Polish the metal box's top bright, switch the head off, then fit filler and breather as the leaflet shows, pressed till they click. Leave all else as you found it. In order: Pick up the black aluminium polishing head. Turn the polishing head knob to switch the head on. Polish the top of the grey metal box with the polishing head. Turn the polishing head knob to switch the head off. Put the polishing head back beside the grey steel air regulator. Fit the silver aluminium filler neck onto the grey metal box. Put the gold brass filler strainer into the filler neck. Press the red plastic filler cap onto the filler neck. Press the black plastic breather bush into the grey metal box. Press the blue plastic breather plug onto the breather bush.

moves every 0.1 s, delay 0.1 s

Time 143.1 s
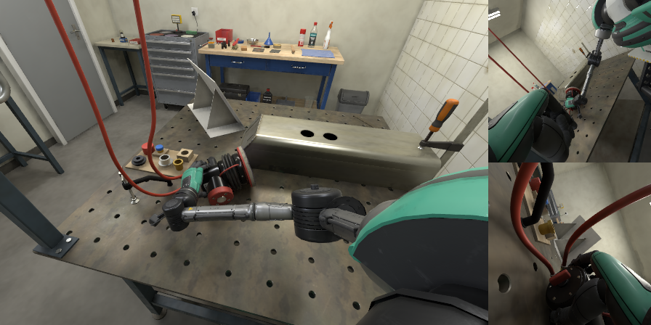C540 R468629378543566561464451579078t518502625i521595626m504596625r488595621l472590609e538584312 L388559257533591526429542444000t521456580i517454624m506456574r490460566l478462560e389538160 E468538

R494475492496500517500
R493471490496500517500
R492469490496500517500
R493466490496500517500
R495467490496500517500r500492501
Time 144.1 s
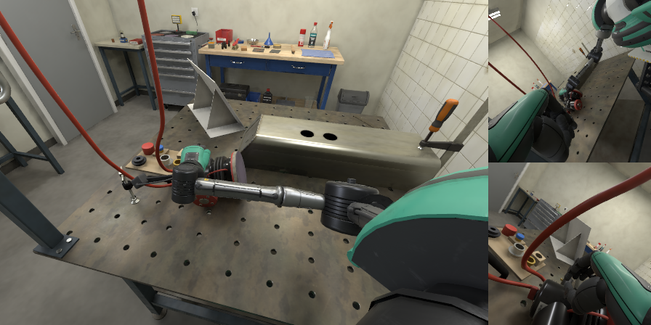C540 R464606370494588548494452587005t518552614i521566624m504579624r488585622l472591609e554582315 L388559257533591526429543444000t521456580i517454624m506456574r490460566l478462560e389538161 E468538

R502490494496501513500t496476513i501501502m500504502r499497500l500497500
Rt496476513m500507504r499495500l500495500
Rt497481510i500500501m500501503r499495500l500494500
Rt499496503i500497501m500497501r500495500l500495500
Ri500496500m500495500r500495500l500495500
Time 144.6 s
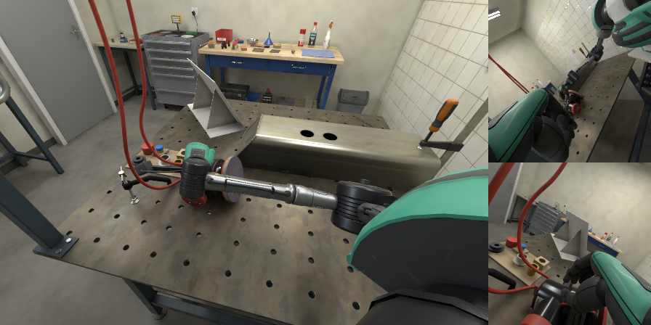C540 R464602367479588543503456590015t515536624i521563625m504569625r487577621l472580609e558582314 L388559257533591526429542444000t521456580i517454624m506456574r490460566l478462560e389538161 E468538

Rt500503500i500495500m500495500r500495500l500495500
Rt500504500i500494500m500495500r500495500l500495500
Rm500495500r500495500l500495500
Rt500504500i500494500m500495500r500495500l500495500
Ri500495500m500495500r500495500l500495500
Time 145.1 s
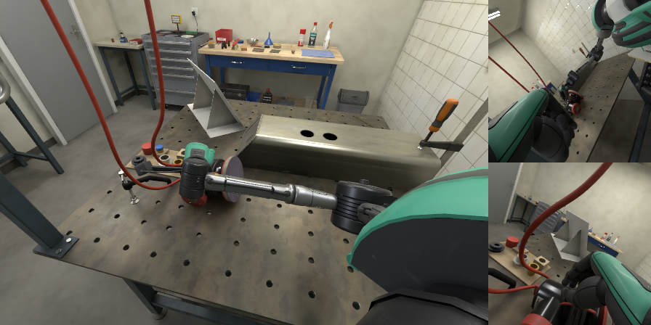C540 R463602367479588543503456590003t515540625i521555626m504561625r487569621l472573609e558582314 L388559257533591526429542444000t521456580i517454624m506456574r490460566l478462560e389538160 E468538

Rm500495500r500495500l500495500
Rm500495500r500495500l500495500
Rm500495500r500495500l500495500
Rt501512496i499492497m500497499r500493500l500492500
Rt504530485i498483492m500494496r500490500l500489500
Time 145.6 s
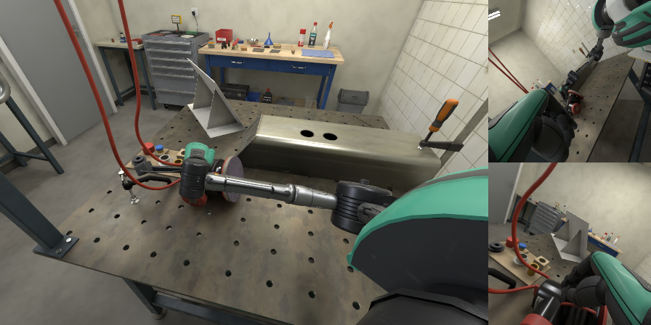C540 R463602367479588543503456590000t515541625i522552626m504553626r487561621l472564609e558582314 L388559257533591526429542444000t521456580i517454624m506456574r490460566l478462560e389538160 E468538

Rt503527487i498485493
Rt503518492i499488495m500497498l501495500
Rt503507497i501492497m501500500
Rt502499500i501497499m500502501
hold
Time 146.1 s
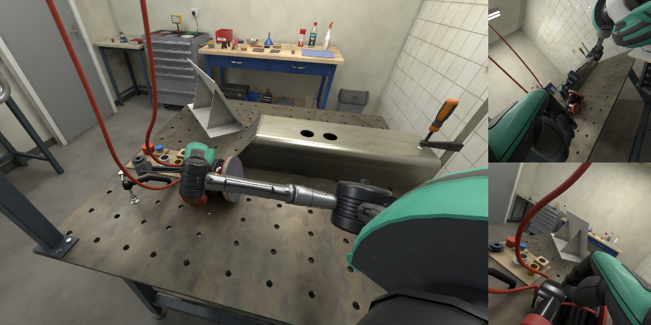C540 R463602367479588543503456590000t513546623i521552626m504552624r487551621l472553609e558582314 L388559257533591526429542444000t521456580i517454624m506456574r490460566l478462560e389538161 E468538

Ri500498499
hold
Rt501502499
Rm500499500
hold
